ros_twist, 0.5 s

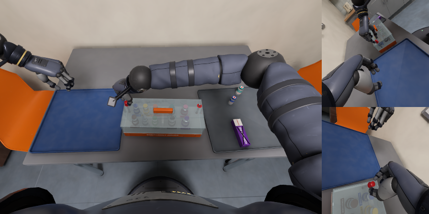R 475 143 862, -1 1 -100, 66 75 1, 12, tips 15 28 124, 15 66 126, 7 43 71, -10 41 64, -22 40 58. L 508 386 914, 0 0 -100, -7 100 0, 26, tips 15 -26 124, 24 -67 126, 7 -67 125, -10 -40 66, -21 -39 59. Base. Head -1 58. Camera 119 0 1376, 53 -1 -85, -1 -100 0

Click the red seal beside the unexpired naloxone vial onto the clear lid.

right_twist: {linear: {x: 0.000, y: 0.000, z: 0.013}, angular: {x: 0.00, y: 0.00, z: 0.00}}
right_gripper: {position: 0.011}
right_thumb: {thumb_x: 0.000, thumb_y: 0.003, thumb_z: 0.000}
right_index: {index_x: 0.000, index_y: -0.005, index_z: 0.000}
right_middle: {middle_x: 0.000, middle_y: -0.001, middle_z: 0.003}
right_ring: {ring_x: 0.000, ring_y: -0.001, ring_z: 0.002}
right_little: {little_x: 0.002, little_y: -0.002, little_z: 0.004}
left_twist: {linear: {x: 0.000, y: 0.000, z: 0.000}, angular: {x: 0.00, y: 0.00, z: 0.00}}
left_gripper: {position: 0.027}
left_thumb: {thumb_x: 0.000, thumb_y: 0.000, thumb_z: 0.000}
left_index: {index_x: 0.000, index_y: 0.000, index_z: 0.000}
left_middle: {middle_x: 0.000, middle_y: 0.000, middle_z: 0.000}
left_ring: {ring_x: 0.000, ring_y: 0.000, ring_z: 0.000}
left_little: {little_x: 0.000, little_y: 0.000, little_z: 0.000}
cmd_vel: {linear: {x: 0.000, y: 0.000}, angular: {z: 0.000}}
head: {pan: 0.00, tilt: 0.00}
